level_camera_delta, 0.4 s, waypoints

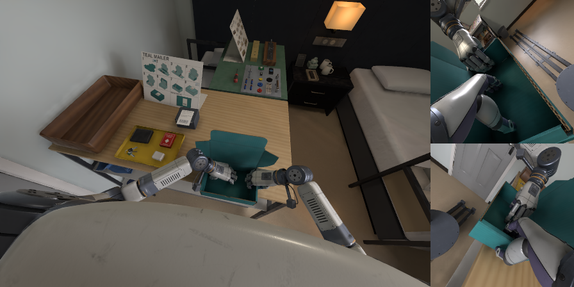R 186 691 203, -5 100 1, -97 -6 24, 13, tips 17 37 122, 21 64 124, 4 65 124, -12 67 121, -28 65 109. L 34 707 244, 3 100 10, -98 1 18, 89, tips 15 5 124, 21 -99 125, 4 -98 125, -13 -99 122, -27 -98 106. Base. Head 11 57. Camera 1603, 0 84 54, 100 0 0

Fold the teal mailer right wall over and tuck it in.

R501506504499500499501t500498500i500502500m500503500r500502500l500503500 L494520502499501500501t497499501i500499500m500499501r500500500l499498500 B500500500
